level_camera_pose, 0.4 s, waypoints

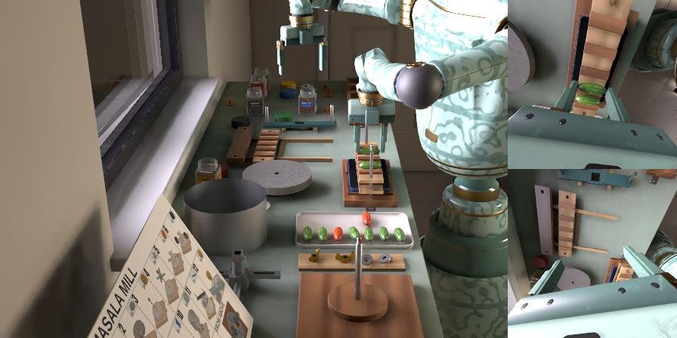R 117 524 1907, 0 100 -1, 96 0 29, 110. L 269 658 1625, -1 100 1, 100 1 -10, 51. Base. Camera 774, -2 40 92, 100 4 0
R529631727500600499596500529110 L567664656499600501600501490051 B500500500

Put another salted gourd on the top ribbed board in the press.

L567670656500600500600500491049
